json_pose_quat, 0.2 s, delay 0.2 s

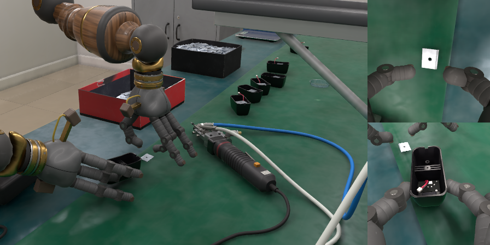R 667 -76 41, 28 85 -44, 95 -31 0, 34, tips 0 -27 144, 23 78 145, 0 25 146, -23 78 145. L 662 64 21, 1 -4 -100, -100 -1 -1, 29, tips 0 25 128, 23 -98 133, 0 -22 129, -23 -100 131. Camera 1151 -625 447, -46 80 -39, 86 51 3
{"right": {"position": [0.667, -0.076, 0.041], "rotation": [0.311, -0.688, -0.497, -0.428], "gripper": 0.034, "thumb": [0.000, -0.027, 0.144], "index": [0.023, 0.078, 0.145], "middle": [0.000, 0.025, 0.146], "ring": [-0.023, 0.078, 0.145]}, "left": {"position": [0.662, 0.064, 0.021], "rotation": [0.012, 0.711, -0.703, 0.019], "gripper": 0.029, "thumb": [0.000, 0.025, 0.128], "index": [0.023, -0.098, 0.133], "middle": [0.000, -0.022, 0.129], "ring": [-0.023, -0.100, 0.131]}}

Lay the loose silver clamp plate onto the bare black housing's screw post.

{"right": {"position": [0.667, -0.076, 0.042], "gripper": 0.019, "thumb": [0.000, -0.014, 0.141], "index": [0.023, 0.078, 0.144], "middle": [0.000, 0.006, 0.140]}, "left": {"position": [0.662, 0.063, 0.001], "rotation": [0.008, 0.715, -0.699, 0.013], "gripper": 0.031, "thumb": [0.000, 0.025, 0.129], "index": [0.023, -0.102, 0.129], "middle": [0.000, -0.024, 0.130], "ring": [-0.023, -0.103, 0.129]}}
